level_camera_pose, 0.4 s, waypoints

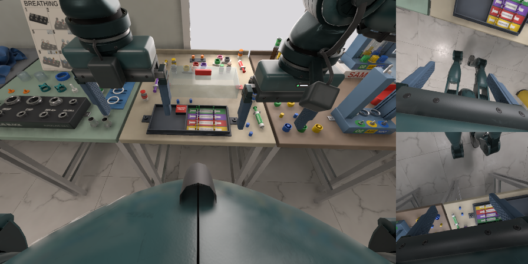R 148 244 216, 0 100 0, -100 0 0, 110. L -119 215 227, 0 100 0, 100 0 0, 110. Base. Head 0 52. Camera 1315, 0 79 62, 100 0 0
R537561304500600500400500500110 L470554307500600500600500500110 B500500500 E500500

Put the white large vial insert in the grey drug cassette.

B505516482 E500499
